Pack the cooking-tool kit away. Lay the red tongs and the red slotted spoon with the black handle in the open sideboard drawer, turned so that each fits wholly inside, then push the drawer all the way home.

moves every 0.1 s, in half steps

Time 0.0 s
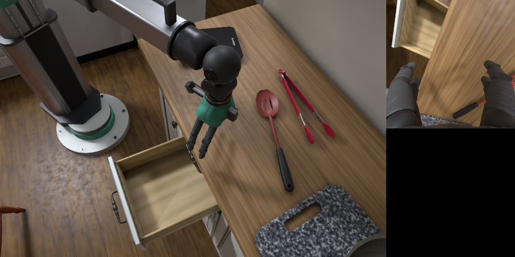C559 R513657342500600500561500579126t518426647i518574647m482574647r482426647e494596358

Rt500501500i500499500m500499500r500501500
R504500503498506500500t500509500i500491500m500491500r500509500
R511500508496516497500t500512500i500488500m500488500r500512500
R520500515491530494500t500511500i500489500m500489500r500511500
R529498523487544492500t500507499i500490499m500490499r500510499
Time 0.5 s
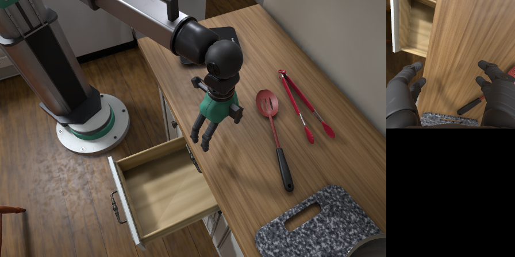C559 R517657344502600495574502567106t518439647i518561647m482561647r482439647e495596362

R538496529484554489500t500506500i500489500m500489500r500511500
R544496529484562487500t500505500i500489500m500489500r500511500
R546494530484566485500t500506500i500488500m500488500r500512500
R546492528485566481500t500507500i500496500m500496500r500504500
R548490530485566477500t500508500i500496500m500496500r500504500
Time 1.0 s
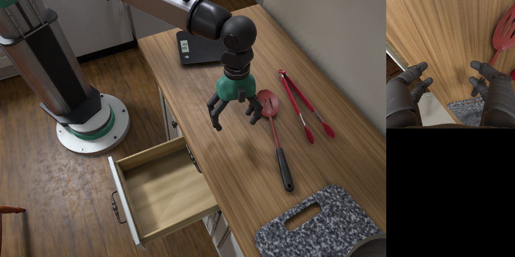C559 R529656352508597477599495514082t518449647i518547647m482547647r482453647e503596378

R546488528486566475500t500509500i500496500m500496500r500504500
R546488526488564476500t500501500i500492499m500492499r500508499
R549486524488564472500t500514499i500472496m500472496r500528496
R547486522489564470500t500502500i500501500m500501500r500499500
R547484522491562468500t500504499i500501500m500501500r500499500
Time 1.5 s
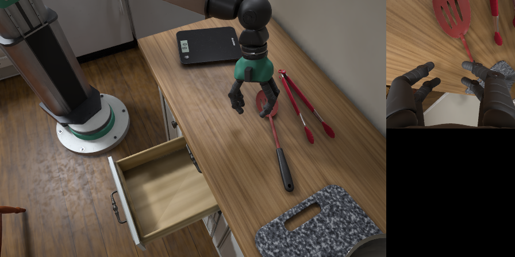C559 R542652358512591460585469457058t518460647i518533646m482533646r482467646e512596394

R545484520494562465500t500496500i500513501m500513501r500487501
R545484522494560463500
R543482519494560463500
R543482519494558461500
R541482519497558459500
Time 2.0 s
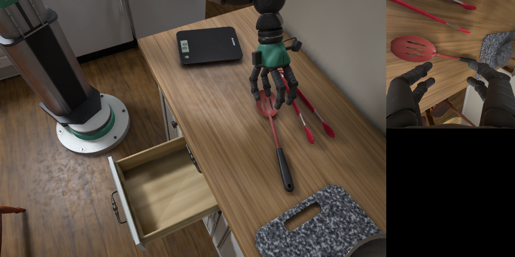C559 R555647363517583446534444424069t518457646i518542646m482542646r482458646e521596405

R540482519497556457500
R540482517499556455500
R538482518500554453500
R535482520502552454500
R536482518502552452500
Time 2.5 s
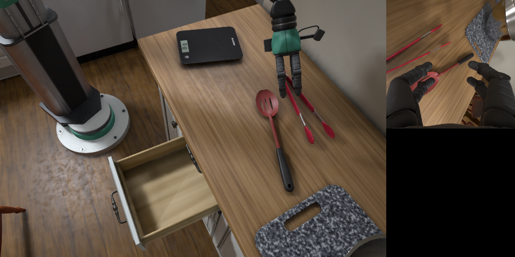C559 R565642368520574436468444424069t518457646i518542646m482542646r482458646e529596415

R536484518502552452500
R533484520504550450500
R531486519506550450500
R531488521506550448500
R529490521508546451500
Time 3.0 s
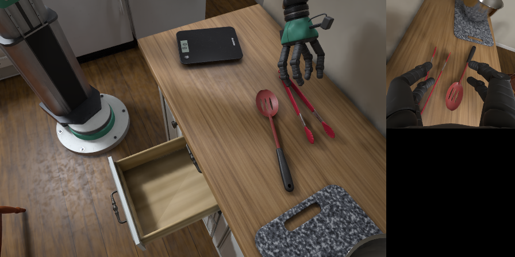C559 R574638373522568430417475451069t518457646i518542646m482542646r482458646e537596423

R525492518507542455500
R520494515506534464500
R514496510504522474500
R507498505503512484500
hold
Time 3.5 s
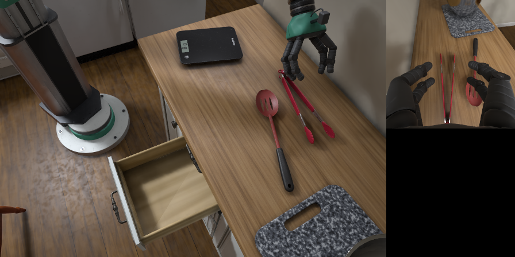C559 R578636376522566428404500471069t518457646i518542646m482542646r482458646e541596428

hold
hold
R500504500
R500518500e500518500
R500534500e500534500
R500548498e503542496
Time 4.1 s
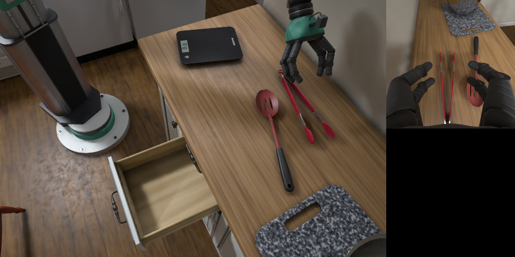C559 R578640376522566428404500471069t518457646i518542646m482542646r482458646e541600428

R500556500e503544494
R500558500e503544494
R500552500e503544496
R500548500e502542500
R500542500e499544504
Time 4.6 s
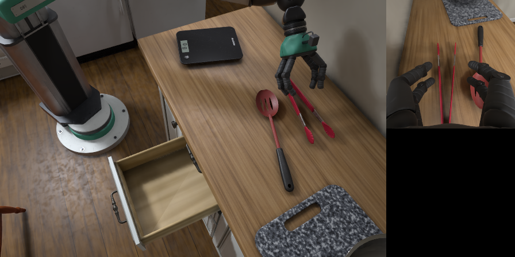C559 R578654376522567429404500471069t518457646i518542646m482542646r482458646e541612427

R500528500e499532504
R500510500
hold
hold
hold
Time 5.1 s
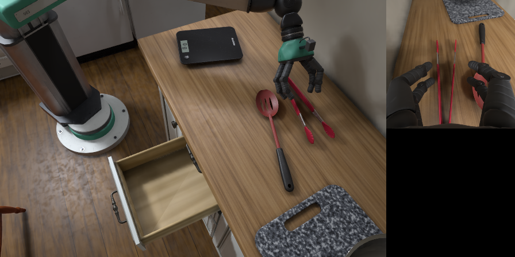C559 R578657376522565428404500471069t518457646i518542646m482542646r482458646e541617428

hold
R502502498502500500500
R505504497504500501500
R507506495504500501500
R507506495504500503500
R507506495504500503500
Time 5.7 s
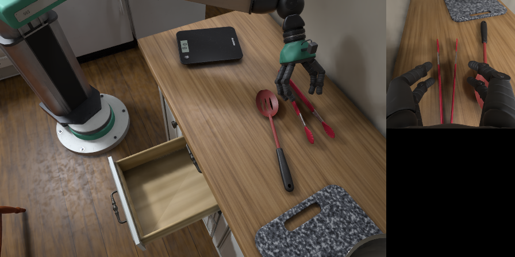C559 R580658375522567429404500471069t518457646i518542646m482542646r482458646e543617426

R509508495506500501500
R507508497506500501500
R507506497506500501500
R507506495506500501500
R507508495506500503500
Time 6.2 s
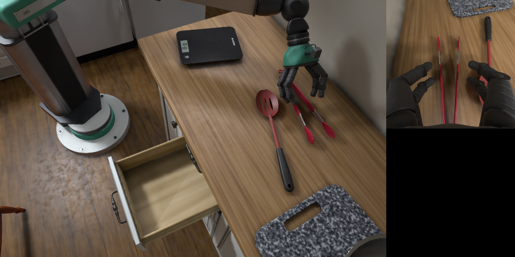C559 R582660374521571433404500471069t518457646i518542646m482542646r482458646e545616423

R507508495504500503500
R507508495504500501500
R507510497506500501500
R505510497508500503500
R503510496508500503500
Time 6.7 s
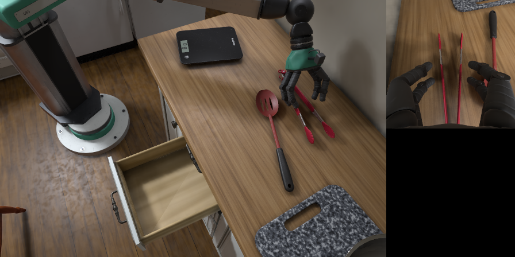C559 R583663373519575437404500471069t518457646i518542646m482542646r482458646e548616420

R501510496508500501500
R501512496508500501500
R503512496508500501500
R502510498508500503500
R500510498508500503500
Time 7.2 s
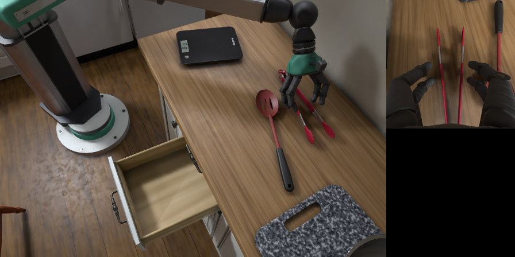C559 R584666372517580443404500471069t518457646i518542646m482542646r482458646e549616416

R500512498508500501500
R501512496508500501500
R502510498508500503500
R502500500498500500500m500501501
Rm500502501r500500501
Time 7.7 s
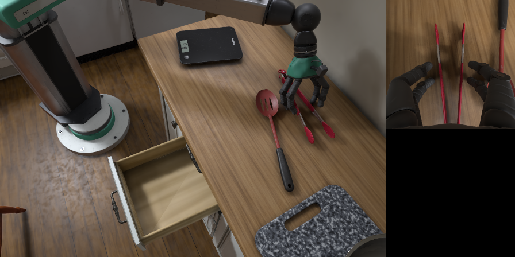C559 R583667372516583446404500471069t518457646i518542646m482542646r482457646e550617413

hold
R500500500
Rm500502501
hold
Rt500505500i500495500m500495500r500505500
Rm500495500
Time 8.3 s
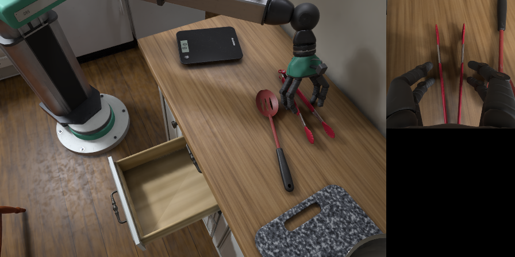C559 R583667372517582445404500471065t518460646i518540646m482542647r482458647e550617414

Rt500505500i500495500
Rt500505500i500495500m500495500r500505500
Rt500505500i500495500m500495500r500505500
Rt500505500i500495500m500495500r500505500
Rt500505500i500495500m500495500r500505500
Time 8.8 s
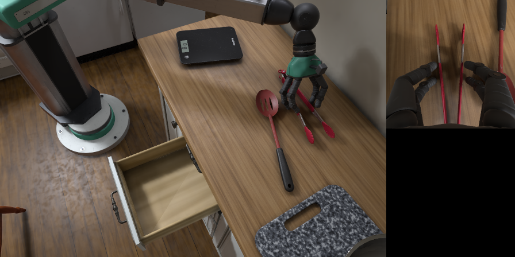C559 R583667372517582445404500471050t518467647i518533646m482539646r482462646e550617414

Rt500505500i500495500m500495500r500505500
Rt500505500i500495500m500495500r500505500
Rt500505500i500495500m500500501r500505500
Rt500505500i500495500m500501500r500505500
Rt500505500i500495500r500505500
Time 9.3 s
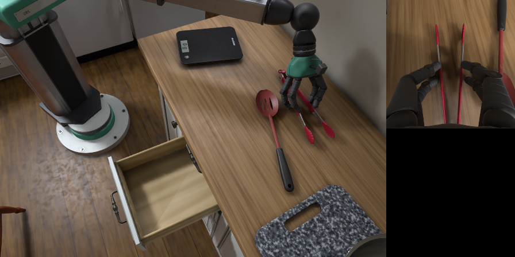C559 R583667372517582445404500471037t518475647i518528647m482537647r482467647e550617414

Rt500505500i500499500r500505500
Rt500505500r500505500
Rt500501500r500505500
Rt500499500r500505500
Ri500499500r500505500
Rt500504499i500495499m500495500r500505499
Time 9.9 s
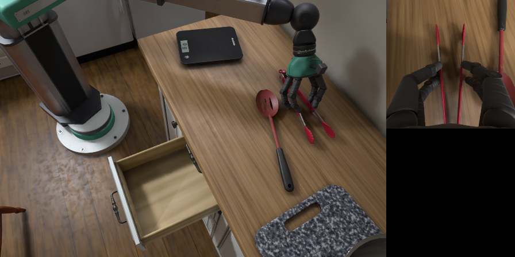C559 R584667372517582445404500471035t518477647i518528647m482538646r482472647e550617414

Rt500518493i500474491m500474494r500525491
Rt500531485i500457479m500456483r500542479
Rt500531482i500455473m500455478r500543474
Rt500512494i500481490m500481492r500519490
Rt500509496i500484492m500487496r500514494
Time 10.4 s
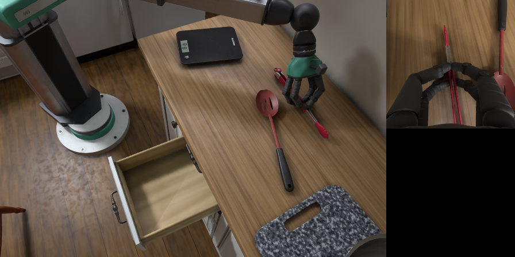C559 R584667372517582445404500471000t518494640i518508641m482515641r482493640e550617414

hold
Rm500486494
R500498500m500485494r500515492
R500486500e502484498
R500468500e502468500
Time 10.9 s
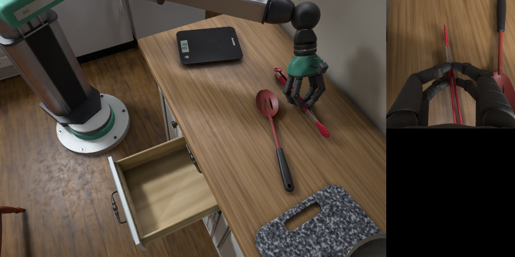C559 R584665372517582445404500471000t518494641i518508641m482515642r482492641e550615414

R500454500e502458502
R500448500t500510494i500482489m500483492r500517490e499456504
R500452500t500513492i500477486m500478489r500522487e500456502
R500462502t500516489i500474482m500474486r500525483e502460498
R500478500t500518488i500472481m500473485r500527482e502478498
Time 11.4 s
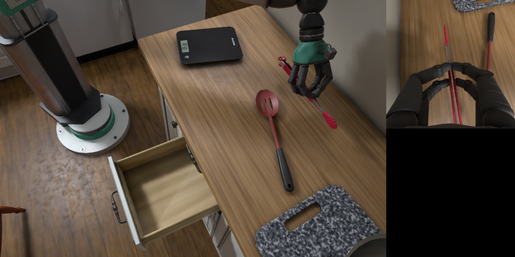C559 R584653372517582445404500471000t519494641i518508641m482514642r482493640e550604414

R500494500
hold
hold
hold
R488500496500498500500
R475498492500496500500
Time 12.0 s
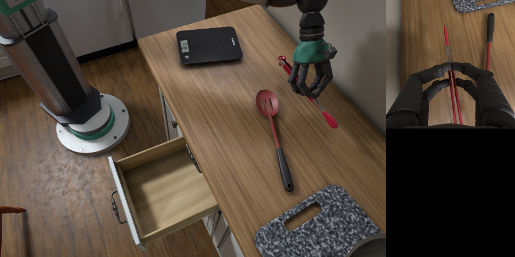C559 R583653372517582445405500470000t519495641i518508641m482514642r482493640e549603414

R460496485498494500500
R445496479498490498500
R428496472498488498500
R416494468496486497500
R410494467496484497500
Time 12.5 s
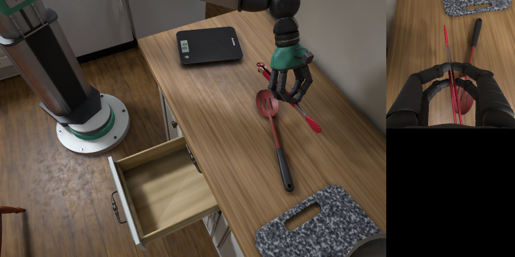C559 R566652365524580446408501461000t519495641i518508641m482514642r482493640e529603409

R409494465496484497500
R409494465496484497500
R409494465496484497500
R407494464496484497500
R409492465496484497500
